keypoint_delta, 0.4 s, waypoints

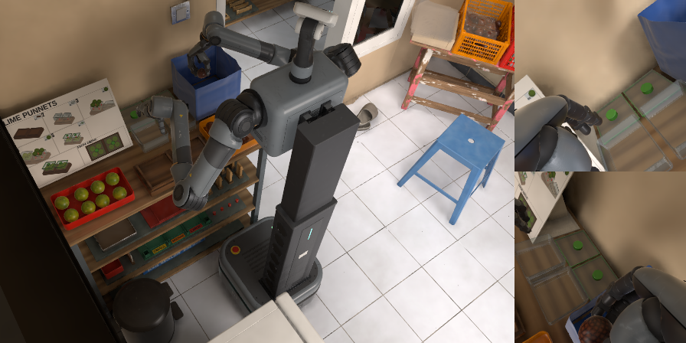R -116 1459 1482, 25 91 -34, -84 38 40, 33, tips 17 21 123, 26 71 125, 6 70 125, -14 42 56. L -286 1537 1284, 1 100 1, 59 0 -81, 96, tips 17 13 122, 29 -106 123, 6 -107 125, -18 -107 121. Base. Camera 1726, 6 82 57, 100 -7 0

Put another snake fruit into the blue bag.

R500573571501489489528485476t501513497i499493499m500493498r500500501 L500500500t500500500i500500500m500500500r500500500 B500500500
